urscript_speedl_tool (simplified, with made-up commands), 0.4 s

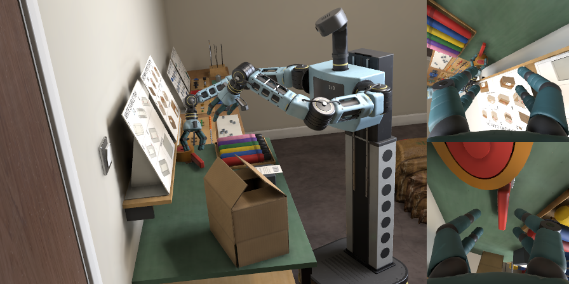R -186 871 2143, -3 91 -42, 91 19 36, 54, tips 18 -35 131, 19 35 131, -19 35 131, -19 -35 131. L -40 604 1831, -46 77 44, -68 1 -73, 64, tips 19 40 131, 19 -40 131, -19 -40 131, -19 40 131. Base. Camera 1756, -4 37 93, 99 11 0

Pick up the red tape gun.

right: speedl(in_tool([0.025, 0.016, 0.064, -0.01, 0.01, -0.02]), a=5)
right: rq_move(154)
right: set_thumb([-0.001, 0.010, -0.001])
right: set_index([0.000, -0.013, 0.000])
right: set_middle([0.000, -0.013, 0.000])
right: set_ring([0.000, 0.014, 0.000])
left: speedl(in_tool([0.000, 0.000, 0.000, 0.00, 0.00, 0.00]), a=5)
left: rq_move(109)
left: set_thumb([0.000, 0.000, 0.000])
left: set_index([0.000, 0.000, 0.000])
left: set_middle([0.000, 0.000, 0.000])
left: set_ring([0.000, 0.000, 0.000])
set_base([0.000, 0.000, 0.000])
